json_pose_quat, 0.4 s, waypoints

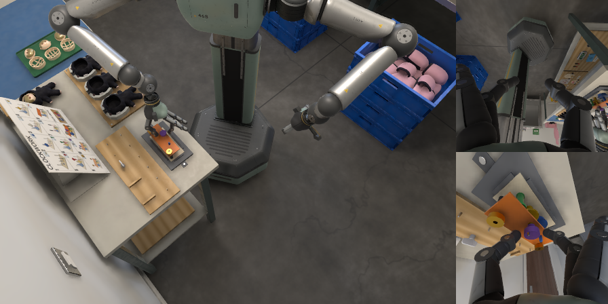R 407 -186 892, 33 20 -92, -42 91 5, 37, tips 0 -28 145, 23 101 131, 0 26 146, -23 100 131. L 279 325 945, -25 -32 -91, 79 -61 0, 44, tips 0 31 144, 23 -101 131, 0 -30 146, -23 -102 129. Base. Camera 1008 266 2175, -41 -12 -91, -24 97 -1
{"right": {"position": [0.407, -0.186, 0.892], "rotation": [0.184, -0.205, 0.959, 0.064], "gripper": 0.037, "thumb": [0.000, -0.028, 0.145], "index": [0.023, 0.101, 0.131], "middle": [0.000, 0.026, 0.146], "ring": [-0.023, 0.100, 0.131]}, "left": {"position": [0.279, 0.325, 0.945], "rotation": [0.090, 0.878, 0.432, -0.186], "gripper": 0.044, "thumb": [0.000, 0.031, 0.144], "index": [0.023, -0.101, 0.131], "middle": [0.000, -0.030, 0.146], "ring": [-0.023, -0.102, 0.129]}, "base": [0.000, 0.000, 0.000]}

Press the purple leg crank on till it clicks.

{"right": {"position": [0.415, -0.202, 0.912], "thumb": [0.000, -0.029, 0.145], "index": [0.023, 0.104, 0.128], "ring": [-0.023, 0.103, 0.129]}, "left": {"rotation": [0.088, 0.878, 0.431, -0.187], "index": [0.023, -0.103, 0.129], "middle": [0.000, -0.029, 0.146], "ring": [-0.023, -0.101, 0.130]}}
